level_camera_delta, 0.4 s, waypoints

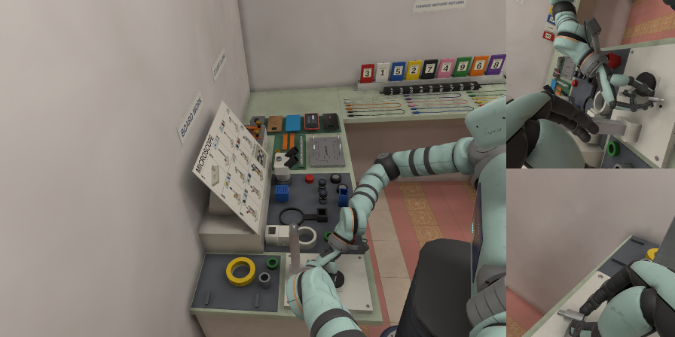R 103 826 484, 3 83 -56, -100 -1 -6, 2, tips 13 29 104, 13 50 105, 5 36 57. L 35 678 405, -32 93 18, -42 3 -91, 40, tips 13 -13 104, 17 -66 106, 4 -66 105. Base. Camera 1681, -8 62 78, 99 12 0

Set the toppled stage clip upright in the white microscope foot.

R499497498529488512499t500503499i500497499m500500500 L501499501499500500499t500500501i500500500m500500500 B500500500
